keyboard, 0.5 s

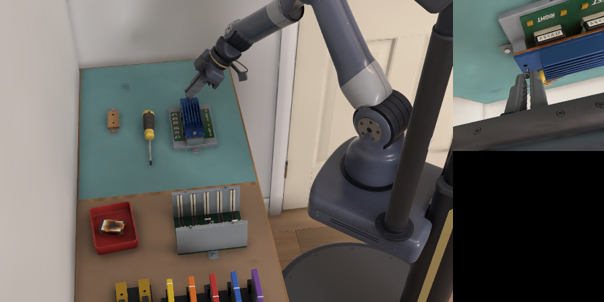R -102 1175 1479, -63 77 -11, 17 0 -99, 8. Base. Camera 1245, 0 69 72, 100 0 0

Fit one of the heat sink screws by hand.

> a9 r4 s1 i4 l23 x2
